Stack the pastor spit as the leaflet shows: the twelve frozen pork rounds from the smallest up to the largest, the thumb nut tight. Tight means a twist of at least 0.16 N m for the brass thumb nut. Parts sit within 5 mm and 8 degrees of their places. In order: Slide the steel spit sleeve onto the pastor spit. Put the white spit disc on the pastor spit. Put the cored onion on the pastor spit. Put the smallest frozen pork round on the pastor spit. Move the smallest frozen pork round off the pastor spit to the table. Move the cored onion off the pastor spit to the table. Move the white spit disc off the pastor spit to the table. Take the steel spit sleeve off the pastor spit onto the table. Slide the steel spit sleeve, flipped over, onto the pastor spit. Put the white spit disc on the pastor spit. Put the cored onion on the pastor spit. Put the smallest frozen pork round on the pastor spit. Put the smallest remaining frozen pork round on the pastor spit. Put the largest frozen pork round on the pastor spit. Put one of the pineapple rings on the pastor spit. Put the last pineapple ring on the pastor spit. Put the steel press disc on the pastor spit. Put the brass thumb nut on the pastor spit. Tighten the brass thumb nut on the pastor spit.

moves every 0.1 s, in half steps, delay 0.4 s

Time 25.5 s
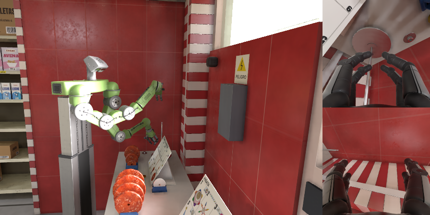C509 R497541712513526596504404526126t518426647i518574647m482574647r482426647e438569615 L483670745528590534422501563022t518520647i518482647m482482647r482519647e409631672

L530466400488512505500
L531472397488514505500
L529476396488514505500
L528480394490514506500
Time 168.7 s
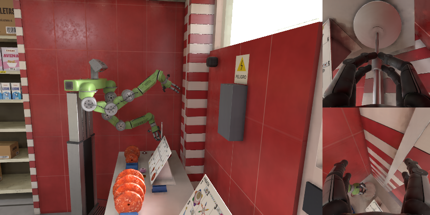C509 R524539734548555568582500442126t518426647i518574647m482574647r482426647e432545670 L498670760543588480540501592000t519510643i518495642m482483646r482518646e399629749

L497556497
L497538497
L497522497t500504501i500495502m500507497r500492497
L497510497t500511503i500486504m500497500r500501500
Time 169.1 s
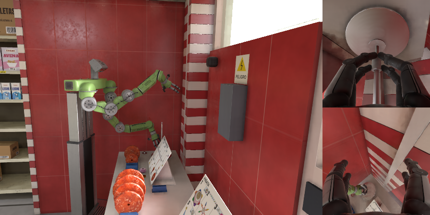C509 R524539734548555568582500442126t518426647i518574647m482574647r482426647e432545670 L498691760543588480540501592000t519510643i518495642m482483646r482518646e397633748

L499502498t500515503i500480504m500491500r500507500
Lt500512502i500484503m500490501r500507500
Lr500507500
Lm500497500r500503500
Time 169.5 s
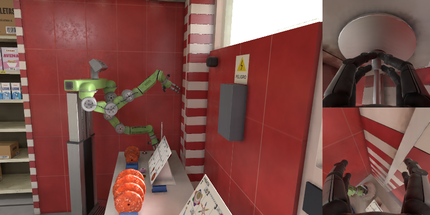C509 R524539734548555568582500442126t518426647i518574647m482574647r482426647e431545670 L498701760543588480540501592001t519511643i518494642m482483646r482519646e398635748

Li500498500
hold
hold
hold
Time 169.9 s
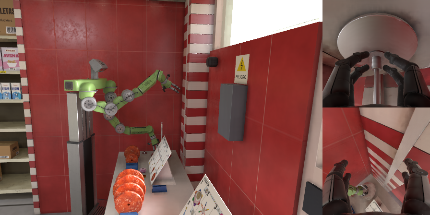C509 R524539734548555568582500442126t518426647i518574647m482574647r482426647e432545670 L498701760543588481540500592035t519526646i518475647m482474647r482526646e398635748

L493488501
L485474505
L475452508
L466434513t500503500i500497500m500497500r500503500
L459416517t500509500i500491500m500491500r500508500
R495498497 L456406516t500513500i500486500m500486500r500513500
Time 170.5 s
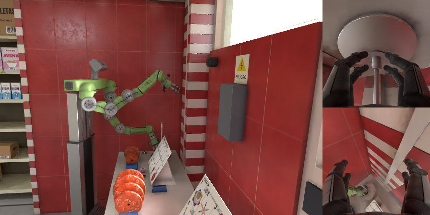C509 R524539734548555568582500442126t518426647i518574647m482574647r482426647e432545670 L498701760543588481540501592037t519527647i518473647m482474646r482527646e397635748

L455404509t500516500i500483500m500483500r500517500
L459410493501502504500t500517500i500482500m500482500r500518500
L471438451501502510500t500517500i500482500m500482500r500518500
L484470411503502513500t500514500i500486500m500485500r500515500
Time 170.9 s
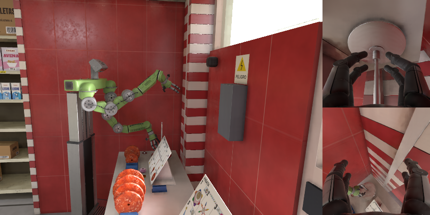C509 R524539734548555568582500442126t518426647i518574647m482574647r482426647e432545670 L492690763544588481540500592041t519529647i518472647m482472646r482528646e391634747

L491492394503500513500
L490500393503500510500
L488502397505502509500
L484504398505502506500
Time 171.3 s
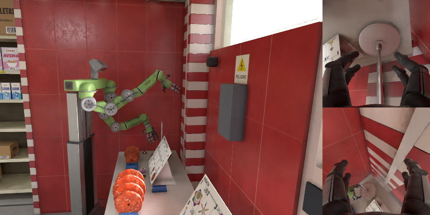C509 R524539734548555568582500442126t518426647i518574647m482574647r482426647e432545670 L483670760541589481540501592087t519552647i518449647m482449647r482551647e387630745

L479506402505500506500
L478506403505500503500
L476506405504500502500
L472508406506500500500
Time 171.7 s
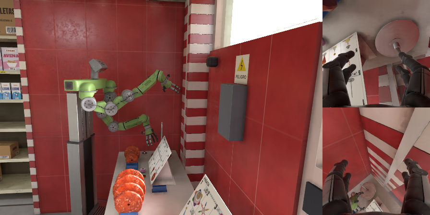C509 R524539734548555568582500442126t518426647i518574647m482574647r482426647e432545670 L481670738534593485540500592102t519560647i518441647m482440647r482560647e385629742

L469508405504500499500
L465508407505500496500
L462506409505500496500
L459506409503500495500
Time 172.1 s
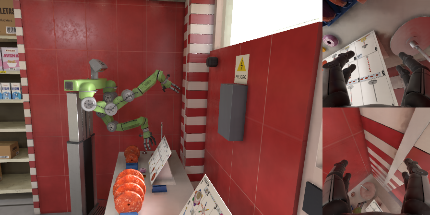C509 R524539734548555568582500442126t518426647i518574647m482574647r482426647e432545670 L477672718531594490540497592103t519560647i518441647m482440647r482560647e383629741

L456506409502500493500
L452506410501500492500
L447506411499500490500
L444508413498500489500
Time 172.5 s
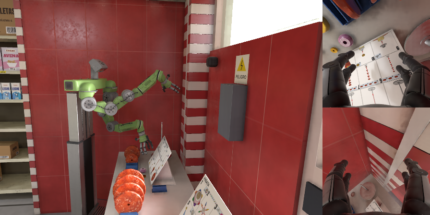C509 R524539734548555568582500442126t518426647i518574647m482574647r482426647e432545670 L470673698533594494539491592103t519560647i518441647m482440647r482560647e383629740

L440506415495500488500
L436506413494502487500
L430508415491502487500
L426510416488502486500
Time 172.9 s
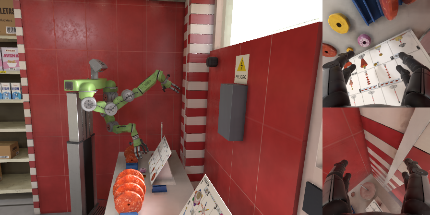C509 R524539734548555568582500442126t518426647i518574647m482574647r482426647e432545670 L460675679540592496538487592103t519560647i518441647m482440647r482560647e384629737

L420510419487504485500
L417512421485504486500
L416518430484504487500
L419524433481506487500
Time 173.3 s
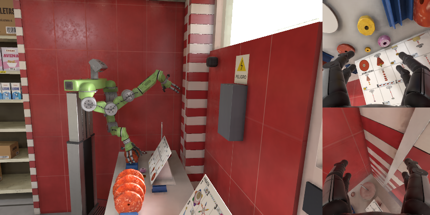C509 R524539734548555568582500442126t518426647i518574647m482574647r482426647e432545670 L449676663548588494537486592103t519560647i518441647m482440647r482560647e383630734

L432532445481506490500
L451536458485504495500
L474532475490504498500
L492522488
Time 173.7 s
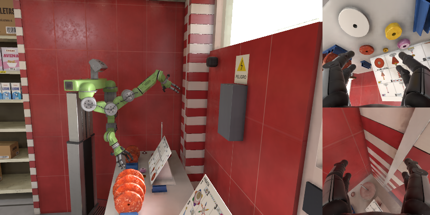C509 R524539734548555568582500442126t518426647i518574647m482574647r482426647e432545670 L431679644558580484537492593103t519560647i518441647m482440647r482560647e381631729

L500512497
hold
hold
hold
